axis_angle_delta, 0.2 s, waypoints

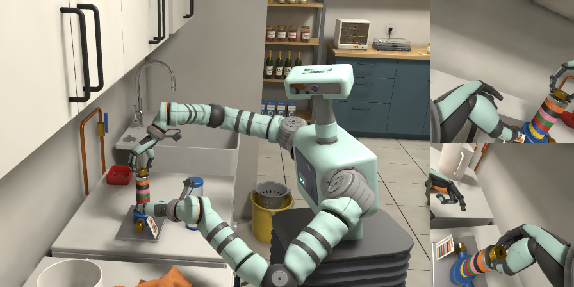R 633 -123 202, 0 1 -100, 96 29 1, 21, tips 11 23 104, 20 56 105, 5 57 106. L 615 21 148, 14 -90 -40, -99 -15 0, 41, tips 13 -3 104, 12 -76 105, 5 -37 62. Base. Camera 642 1285 832, -16 -92 -36, -99 16 2

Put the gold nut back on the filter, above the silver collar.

right position: -0.3 0.1 -0.2; rotation: 0.00 0.00 -1.00 25.5; gripper: 0.6; thumb: 0.6 2.0 -0.7; index: -0.2 -1.4 -0.4; middle: 0.0 -1.3 -0.5
left position: -0.1 0.0 0.1; rotation: 0.78 -0.59 0.20 0.1; gripper: 4.0; thumb: 0.0 0.0 0.0; index: 0.0 0.0 0.0; middle: 0.0 0.1 0.0
base: 0.0 0.0 0.0
